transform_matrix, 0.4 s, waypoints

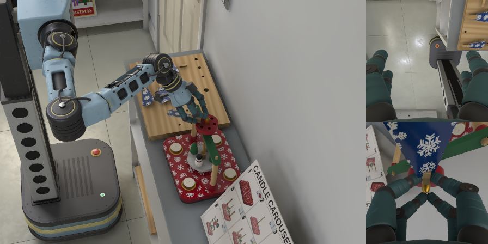R 458 -428 262, 54 -27 -80, 42 91 -2, 8, tips 18 -13 130, 19 11 130, -19 6 131, -19 -6 131. L 402 254 320, 0 0 -100, 0 -100 0, 112, tips 19 66 131, 19 -66 131, -19 -66 131, -19 66 131. Base. Camera 125 -1450 1475, 17 63 -76, 97 -22 4
right matrix: -0.726 0.424 0.541 0.458 0.329 0.906 -0.268 -0.428 -0.604 -0.017 -0.797 0.262; gripper: 0.008; thumb: 0.018 -0.013 0.130; index: 0.019 0.011 0.130; middle: -0.019 0.006 0.131; ring: -0.019 -0.006 0.131
left matrix: 1.000 0.001 -0.002 0.402 0.001 -1.000 0.001 0.254 -0.002 -0.001 -1.000 0.320; gripper: 0.112; thumb: 0.019 0.066 0.131; index: 0.019 -0.066 0.131; middle: -0.019 -0.066 0.131; ring: -0.019 0.066 0.131
base: 0.000 0.000 0.000

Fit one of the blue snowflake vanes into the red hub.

right matrix: -0.730 0.424 0.536 0.458 0.325 0.905 -0.273 -0.428 -0.601 -0.025 -0.799 0.262; gripper: 0.023; thumb: 0.019 -0.021 0.130; index: 0.019 0.018 0.130; middle: -0.019 0.018 0.131; ring: -0.019 -0.018 0.131
left matrix: 1.000 0.001 -0.001 0.402 0.001 -1.000 0.000 0.254 -0.001 0.000 -1.000 0.320
